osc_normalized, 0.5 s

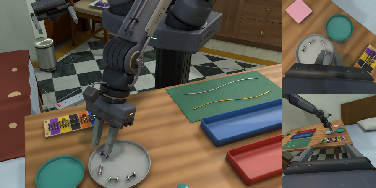R 447 -149 190, 47 83 -28, 84 -52 -13, 110. L 686 218 43, 40 -3 -92, -8 -100 0, 30. Camera 1018 539 523, -68 -43 -59, -54 84 0

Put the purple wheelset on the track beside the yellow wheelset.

[0.000, 0.003, 0.000, 0.000, 0.000, 0.000, -1.00, 0.004, 0.028, -0.032, -0.006, -0.101, 0.000, 0.45]
